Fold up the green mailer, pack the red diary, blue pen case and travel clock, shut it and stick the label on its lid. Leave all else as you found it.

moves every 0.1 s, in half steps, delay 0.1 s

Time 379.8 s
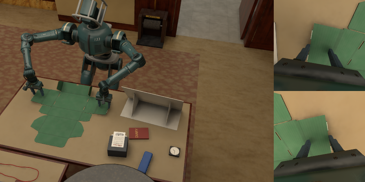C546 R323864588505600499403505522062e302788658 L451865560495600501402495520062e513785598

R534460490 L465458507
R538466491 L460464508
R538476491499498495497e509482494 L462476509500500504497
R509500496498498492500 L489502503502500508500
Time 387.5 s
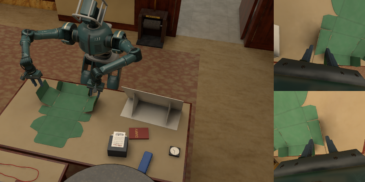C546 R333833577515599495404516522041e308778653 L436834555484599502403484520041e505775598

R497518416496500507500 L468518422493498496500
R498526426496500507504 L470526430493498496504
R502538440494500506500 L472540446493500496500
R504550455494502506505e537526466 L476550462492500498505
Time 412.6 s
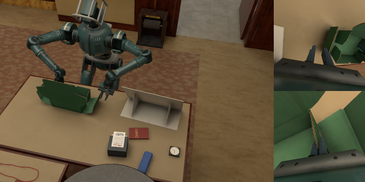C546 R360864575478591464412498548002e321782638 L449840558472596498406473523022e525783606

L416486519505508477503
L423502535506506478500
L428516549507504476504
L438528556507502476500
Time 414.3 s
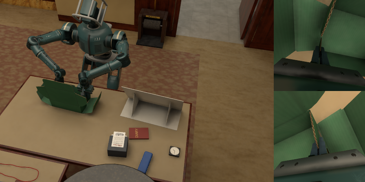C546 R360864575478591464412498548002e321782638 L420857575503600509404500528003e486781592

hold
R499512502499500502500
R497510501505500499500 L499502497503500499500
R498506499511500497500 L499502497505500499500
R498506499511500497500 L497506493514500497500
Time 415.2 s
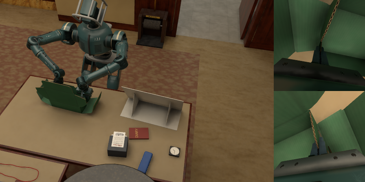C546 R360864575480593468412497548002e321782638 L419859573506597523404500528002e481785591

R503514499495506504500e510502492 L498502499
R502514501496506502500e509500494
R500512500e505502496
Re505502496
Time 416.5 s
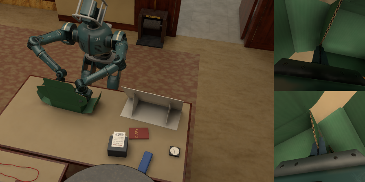C546 R361865575476590463414499552002e323781637 L419859573508596527404500528002e479787590

L512496503499500502524
L511484497
L506470490
L504444479497500501500
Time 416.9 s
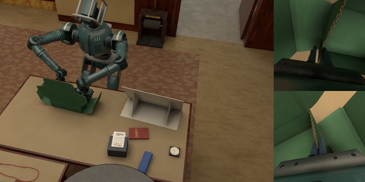C546 R361865575476589462414499552002e323781637 L421858573507596527404499528023e482786591

L509426470493498503497e514462508
L526432465487498513500e548458513
L547450461479498522496
L560462459474498527500
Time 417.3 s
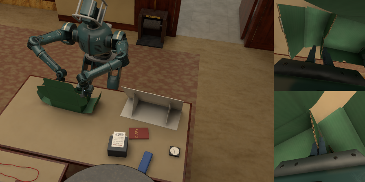C546 R361865575476589462414499552002e323781637 L424844568502598521404496527023e487779592

L562470460476498528503
L568486462482496526500
L575502462488496523506
L577516465492498521500
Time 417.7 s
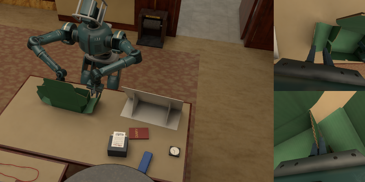C546 R361865575476589462414499552002e323781637 L438837559482598503405482527024e510778599

L572524471496498518500
L549520481497498512500
L525512490499500506500e519508511
L509504496e506494506
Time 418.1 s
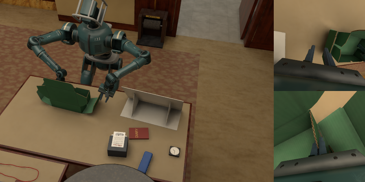C546 R361865575476589463414499552002e323781637 L453841553469595499408470526030e524785605

Le500498500
hold
hold
L487534502503498507503
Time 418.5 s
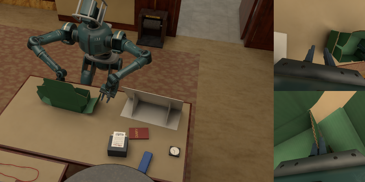C546 R361865575476589462414499552002e323781637 L454841553468595499409469527030e525785606

L475566506504498512506
L470572507505500515500
L464556509502500515506
L453526511502500515500
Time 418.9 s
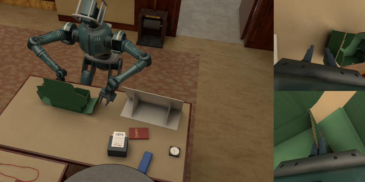C546 R361865575476589462414499552002e323781637 L450852554461592501411462525036e524790604

L443496517505500515508e486500492
L437478518507500516500
L438478516507500516500
L460486511503500511500
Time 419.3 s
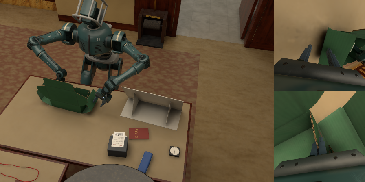C546 R361865575476589463414499552002e323781637 L438853557451587503416451524050e522792602

hold
hold
hold
hold
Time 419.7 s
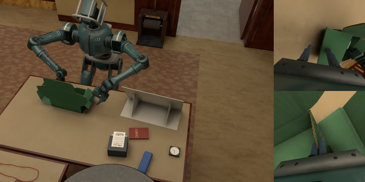C546 R361865575476589463414499552002e323781637 L433851558446584504418447523050e521792602

hold
hold
L501504498
hold
L498502499
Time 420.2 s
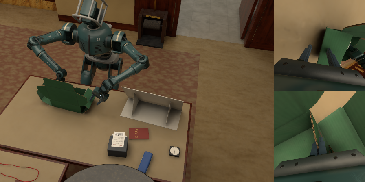C546 R361865575476589463414499552002e323781637 L433851558446584504418447523050e521792602

hold
L493502500500500500505
R502512501499500502500 L467500508
R502514501497500501500 L440500517500500500505
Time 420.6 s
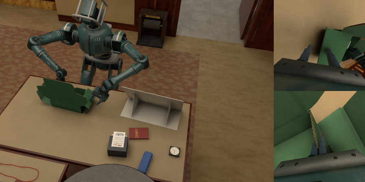C546 R361865575476589463414499552002e323781637 L433852558446584504419447523053e520793601

R502514501495500501500 L429500520500500496500
R502516501493502503500 L432500519499500490500e445476476
L438502516494500482500e433464475
L447504514491500473500
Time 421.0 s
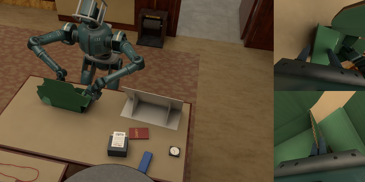C546 R361865575475589462415499552002e323781637 L419851562449586504417450523058e511790597

L463506510489500468500
L481508505490500466500
L496514500490500466500
L499518497490500466494
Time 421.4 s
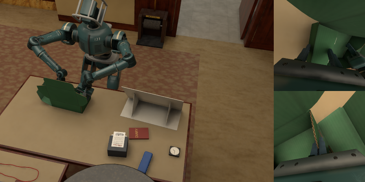C546 R361865575475589462415499553002e323781636 L411852565470595498408472526058e495782593

L502524497491500469500
L504530498492500474487
L505534499494500482500
L503536499497502493493
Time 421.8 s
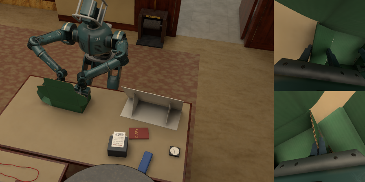C546 R361865575475589462415499553002e323781636 L412856564494599491404496527046e482778592

L504536493488502500500
L501536491479500504492
L502526485474500505500e498488503
L500524484476502504490
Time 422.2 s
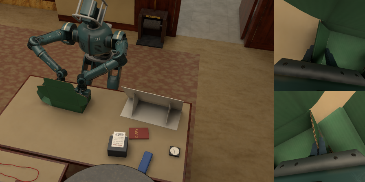C546 R361865575475589462415499553002e323781636 L413862563497598481404502527035e481779592

L506516483482502503490
L508510484489502503490
L509506485495500501490
L510502487498498503490
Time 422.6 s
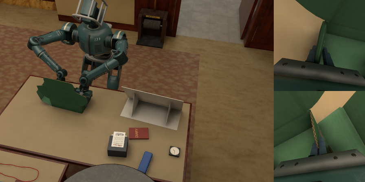C546 R361865575475589462415499553002e323781636 L414865560492594468404502528021e482777593

L509502489498498503490
L505502491499500502493
L502502492498500499494
L501502494498500499495
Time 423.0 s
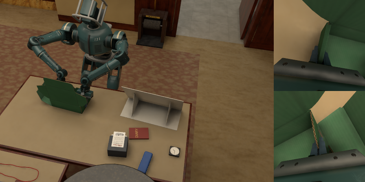C546 R361865575475589462415499553002e323781636 L415865559490594468404500528011e484777593

L501502494499500502495
hold
hold
hold
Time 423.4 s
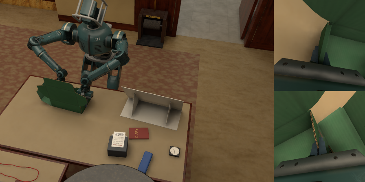C546 R361865575475589462415499553002e323781636 L415865559491594468404500528009e484777593

hold
R502516501495500501510
R502516501495500501513
R502516501493502503500
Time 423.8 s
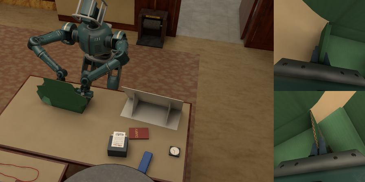C546 R361865575475589462415499553005e323781636 L415865559491594468404500528008e484777593

R500508500492502502507
R500472500
R498430499
R497402498496502500500e491446527
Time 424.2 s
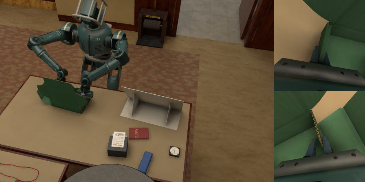C546 R361863575474589461415499553021e323780637 L415865558490594468404500528008e484777593

R492406502502500497500
R479430508508492491500
R465456516514486485500
R459472522519484481500
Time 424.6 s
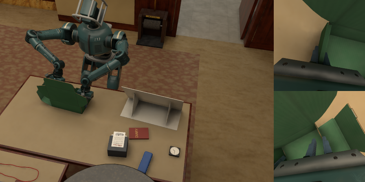C546 R359844576478590462414501551021e319771644 L416865558490594468404500528008e484777593

R455480524522482479500
R454482526524480477500
R453484527522480476500
R450486528520482479500
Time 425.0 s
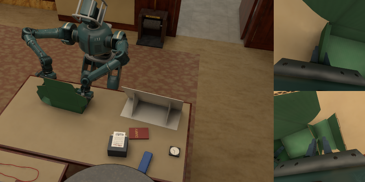C546 R350838581497597475409508540021e308774655 L415865558490594467404500528008e484777593

R447488526517484480503e475516534
R436498524510488480500e472520542 L498500499500500500500
R427512523500492481507e468526553
R424522521493496484500
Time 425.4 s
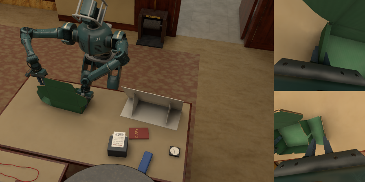C546 R337836587516598487407519530024e302779664 L415865558491594467404500528008e484777593

R429524517489500487500
R451518512492502490500
R473510507
hold
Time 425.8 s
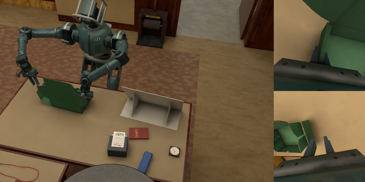C546 R323841591526595482409531528030e296785675 L415865558491594467404500528008e484777593

hold
R500502500500500500500
hold
R501506498498500499503
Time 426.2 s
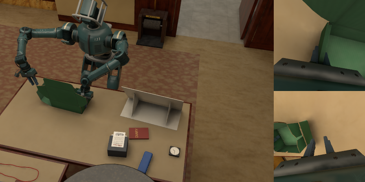C546 R322841591526595482409531528030e295786675 L415865558491594467404500528008e484777593

R510532495497500493500
R521562492497500489504
R527568491497500486500
R533556488495502485506
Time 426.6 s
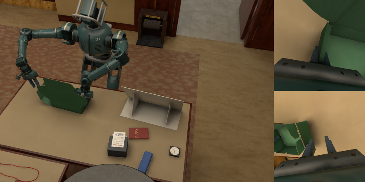C546 R324848590531593480410535527036e295789675 L415865558491594467404500528008e484777593

R544524485495502485500e503512488
R556494481493500484508e506496483
R564478480493500484500e506498483
R566478480495500485505e506504483
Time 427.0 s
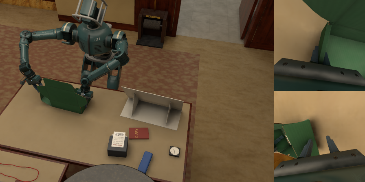C546 R333854587541588477415546526050e296791672 L415865558491594467404500528008e484777593

R569486479497500489500e511500471
R572492478499500497503e517492461
R571498480501500503500e521484459
R566500480502500508500
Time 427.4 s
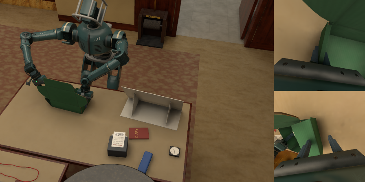C546 R348850582547584475419553525058e298791666 L415865558491594467404500528008e484777593

R561502481506500518500
R554504484508500529500
R537506490511498532500
R518508494510498534500
